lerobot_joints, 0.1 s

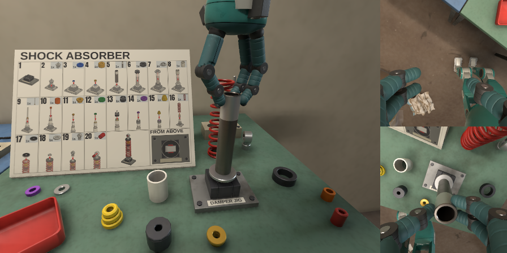R joints 90 88 -73 129 -81 83 -21, 358 -271 202, 0 -1 -100, -13 -99 1, 20, tips 0 -18 145, 12 17 146, -12 20 146. L joints 82 96 -43 129 -65 100 -32, 319 301 311, 0 0 -100, 0 -100 0, 60, tips 0 39 145, 12 -38 146, -12 -38 146. Torso joints 470. Base. Head -38 25. Camera 181 -56 274, 72 -56 -42, -61 -79 0
{"right_j1.pos": 90.3, "right_j2.pos": 87.7, "right_j3.pos": -72.7, "right_j4.pos": 129.0, "right_j5.pos": -80.5, "right_j6.pos": 83.3, "right_j7.pos": -21.1, "right_grip.pos": 16, "right_thumb_x.pos": 0.0, "right_thumb_y.pos": -18.1, "right_thumb_z.pos": 144.8, "right_index_x.pos": 11.5, "right_index_y.pos": 17.4, "right_index_z.pos": 146.0, "right_middle_x.pos": -11.5, "right_middle_y.pos": 20.3, "right_middle_z.pos": 146.2, "left_j1.pos": 81.8, "left_j2.pos": 96.2, "left_j3.pos": -42.8, "left_j4.pos": 128.9, "left_j5.pos": -64.6, "left_j6.pos": 100.0, "left_j7.pos": -32.0, "left_grip.pos": 47, "left_thumb_x.pos": 0.0, "left_thumb_y.pos": 39.0, "left_thumb_z.pos": 145.3, "left_index_x.pos": 11.5, "left_index_y.pos": -37.7, "left_index_z.pos": 146.1, "left_middle_x.pos": -11.5, "left_middle_y.pos": -37.7, "left_middle_z.pos": 146.1, "t1.pos": 470.1, "forward.pos": 0.0, "left.pos": 0.0, "turn_left.pos": 0.0, "pan.pos": -37.7, "tilt.pos": 24.7}

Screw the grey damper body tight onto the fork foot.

{"right_j1.pos": 91.9, "right_j2.pos": 88.1, "right_j3.pos": -74.2, "right_j4.pos": 129.3, "right_j5.pos": -80.3, "right_j6.pos": 82.9, "right_j7.pos": 4.8, "right_grip.pos": 4, "right_thumb_x.pos": 0.0, "right_thumb_y.pos": 5.5, "right_thumb_z.pos": 133.6, "right_index_x.pos": 11.5, "right_index_y.pos": -0.7, "right_index_z.pos": 138.5, "right_middle_x.pos": -11.5, "right_middle_y.pos": 1.3, "right_middle_z.pos": 139.3, "left_j1.pos": 82.1, "left_j2.pos": 96.3, "left_j3.pos": -42.6, "left_j4.pos": 129.0, "left_j5.pos": -64.4, "left_j6.pos": 100.1, "left_j7.pos": -31.9, "left_grip.pos": 48, "left_thumb_x.pos": 0.0, "left_thumb_y.pos": 39.3, "left_thumb_z.pos": 145.4, "left_index_x.pos": 11.5, "left_index_y.pos": -38.0, "left_index_z.pos": 146.1, "left_middle_x.pos": -11.5, "left_middle_y.pos": -38.0, "left_middle_z.pos": 146.1, "t1.pos": 469.2, "forward.pos": 0.0, "left.pos": 0.0, "turn_left.pos": 0.0, "pan.pos": -37.7, "tilt.pos": 24.7}
